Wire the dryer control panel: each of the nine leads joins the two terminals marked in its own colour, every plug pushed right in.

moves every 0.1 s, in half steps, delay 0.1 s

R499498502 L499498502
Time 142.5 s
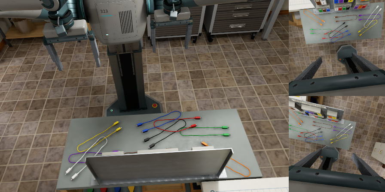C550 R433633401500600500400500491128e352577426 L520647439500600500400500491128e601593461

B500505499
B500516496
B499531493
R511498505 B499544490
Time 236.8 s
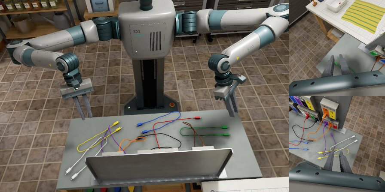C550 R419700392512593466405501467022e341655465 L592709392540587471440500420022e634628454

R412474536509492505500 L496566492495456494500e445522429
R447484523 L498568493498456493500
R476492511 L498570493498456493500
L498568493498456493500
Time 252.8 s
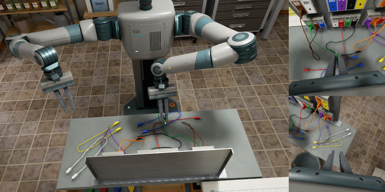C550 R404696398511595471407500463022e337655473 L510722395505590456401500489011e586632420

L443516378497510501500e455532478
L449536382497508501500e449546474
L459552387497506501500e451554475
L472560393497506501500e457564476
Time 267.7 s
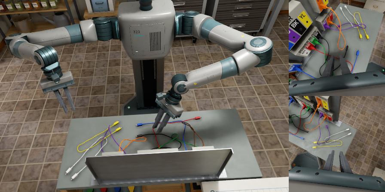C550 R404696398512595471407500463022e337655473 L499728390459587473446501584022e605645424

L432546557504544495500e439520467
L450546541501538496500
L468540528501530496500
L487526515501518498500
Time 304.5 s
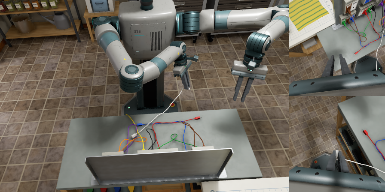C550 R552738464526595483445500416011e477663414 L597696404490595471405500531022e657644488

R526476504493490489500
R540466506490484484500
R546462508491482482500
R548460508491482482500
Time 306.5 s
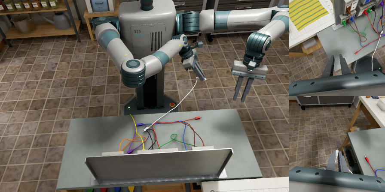C550 R572722466554582482469499405011e479657416 L597696404490595471405500531022e657644488

hold
hold
R478498483500504500500
R456496459501512498500
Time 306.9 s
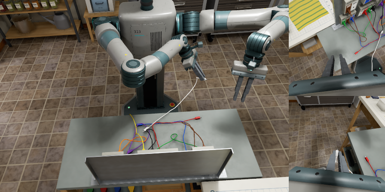C550 R572722466554582482469499405011e479657416 L597696404490595471405500531022e657644488

R431496433501522498500
R415496417500530500500
R406498406500538500500
R401498400500544500500e405496475
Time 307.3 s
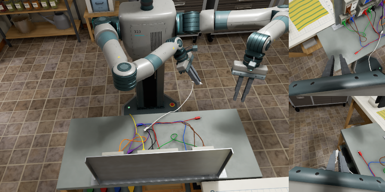C550 R560722453552582475456500410011e464657410 L597696404490595471405500531022e657644488

R402500398500546500500e406496479
R402500397499546502500e410496485
R407502396499546502500e412500487
R410500393499548502500e417502491
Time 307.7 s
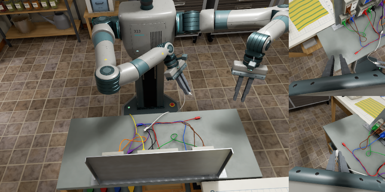C550 R544722435543582462433500425011e448657407 L597696404490595471405500531022e657644488

R416500392500548500500e424502495
R420500394498548499500e430502497
R424500393497548501500e441498501
R430498395497548501500e448500499
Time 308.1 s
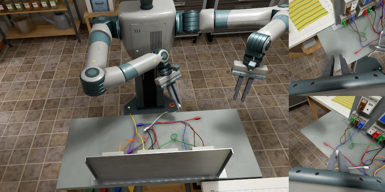C550 R529722416531582451415501448011e435657407 L597696404490595471405500531022e657644489

R437488391499546502500e458494502
R447478387500542500500e461490503
R459486381500536500500e474498502
R474496373498532499500e483502501
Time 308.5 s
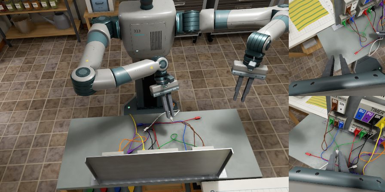C550 R519721396516582445404500472011e427656407 L597696404490595471405500531022e657644489

R485518372498530499500e503516499
R490540376498528499500e518532497
R494554383498522499500e522544496
R496562392498516499500e520546498
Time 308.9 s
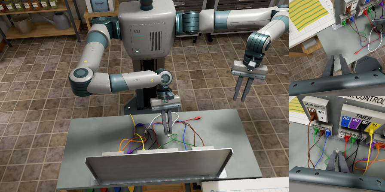C550 R516725373505583444400500491011e429660407 L597696404490595471405500531022e657643489

R499558410
R499546429496504499500
R501526456
R501512484498500499500
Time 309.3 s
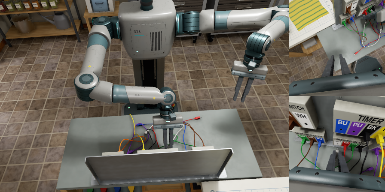C550 R516734357502582443400500497011e431666407 L597696404490595471405500531022e657644489

hold
hold
hold
hold
R500498494
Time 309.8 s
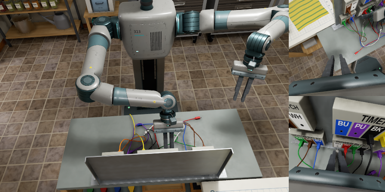C550 R516735356502582443400500497011e431667407 L597696404490595471405500531022e657644489

R502498488
R501498484
R499498483
R498498479
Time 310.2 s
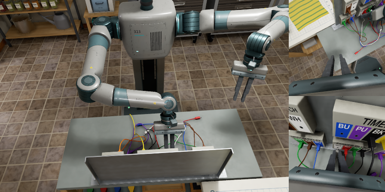C550 R517736354502582443400500497011e432667407 L597696404490595471405500531022e657644489

R499496477498500499500
R501498471
R500498466
R499498468
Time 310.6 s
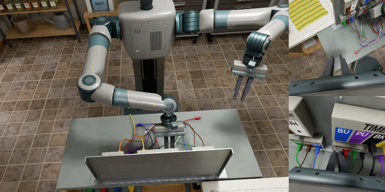C550 R516735351501583444400499497011e433667407 L597696404490595471405500531022e657644489

R499498477
R499498491e500498500
R498498506e494492500
R498498508e494494500
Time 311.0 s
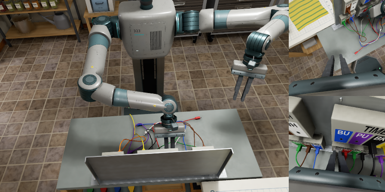C550 R516735351501582443400500497011e433667407 L597696404490595471405500531022e657643488

R498498508e500504500
Re502504501 Le499500497
hold
hold
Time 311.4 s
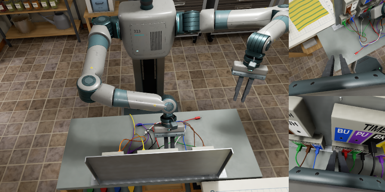C550 R516735351502581442400500497011e433667406 L597696404490595471405500531022e657644488

hold
R498498506502500501511
hold
R498496506
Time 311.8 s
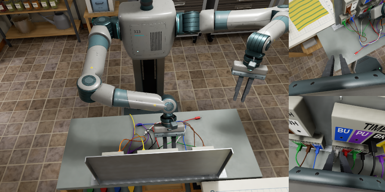C550 R517736352502582442400500497022e433666406 L597696404490595471405500531022e657644489

hold
R497494503
R496480513
R494460527503502499500
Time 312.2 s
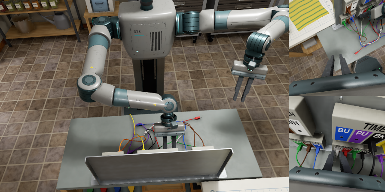C550 R516735352502582443400500497022e432666407 L597696404490595471405500531022e657644489

R488434546509504499500
R480416559515508500500
R471406566523512501500e484440504
R464402569532516499500e484434505
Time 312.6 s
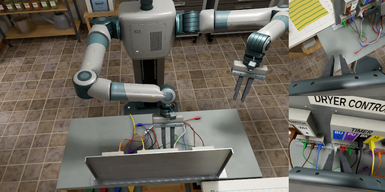C550 R514722361500586449400500501022e429658407 L597696404490595471405500531022e657644489

R456406568536520499500
R449414570537524497500
R444430573535528496500
R439446575530532497500
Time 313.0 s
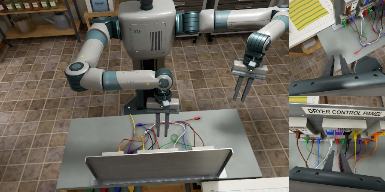C550 R506707373496595468401501514022e424649408 L597696404490595471405500531022e657644489

R438478579520536498500
R436508579509540499500
R440540573497542503500e467506505
R445560569487542507500e477488506
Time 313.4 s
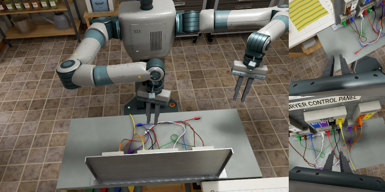C550 R495706386491597476407500536022e417648409 L597696404490595471405500531022e657644489

R451576562482540509500e499492502
R455584559482538511500e514514496
R459590552484538512500e530518492
R462590547484536512500e540512491
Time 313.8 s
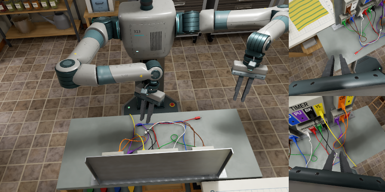C550 R487721396478593469418500557022e418649409 L597696404490595471405500531022e657644489

R470582537488532511500e540514491
R477568526491526508500
R487544515
R494520506497508501500
